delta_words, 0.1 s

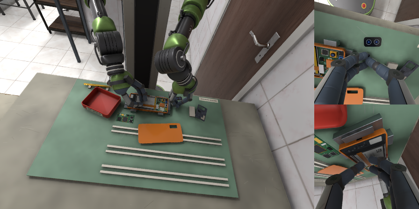R -2 496 354, 62 77 -12, 32 -11 94, 8, tips 0 -13 145, 12 12 147, -12 12 147. L 156 517 371, 3 100 0, 100 -3 4, 0, tips 0 6 144, 12 -6 146, -12 -4 145. Base. Camera 1388, 10 82 57, 99 -13 0

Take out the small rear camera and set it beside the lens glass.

R down 10 away 2 tipaway 0 open 4t500500500i500507504m500500500 L down 1 near 1 open 3t500504501i500496500m500494502 B500500500
